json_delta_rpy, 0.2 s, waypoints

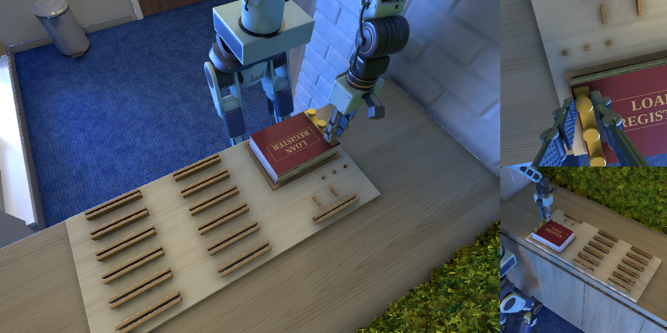R 461 -17 114, 2 0 -100, 4 -100 0, 23. Base. Camera 716 -445 687, -41 26 -87, 49 87 3

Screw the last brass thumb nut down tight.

{"arm": {"position": {"x": -2.2, "y": -0.3, "z": 0.0}, "rotation": {"roll": 0.6, "pitch": 0.8, "yaw": -27.9}, "grip": 0.00}}
